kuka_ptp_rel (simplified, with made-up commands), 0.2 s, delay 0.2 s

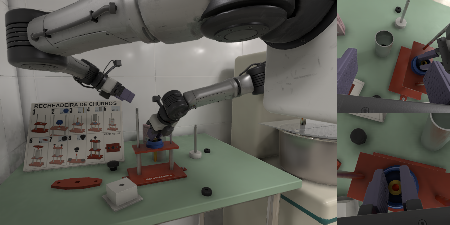R joints 75 -9 -102 75 -146 62 80, 552 213 975, 64 27 -72, 39 -92 0, 20. L joints 84 50 -91 66 145 -64 100, 648 302 1118, 16 -82 -56, -98 -19 1, 94. Torso joints 423. Base. Camera -161 387 1174, 94 -31 -15, -32 -95 -1

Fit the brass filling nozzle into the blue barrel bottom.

R: GRIP(34.8)
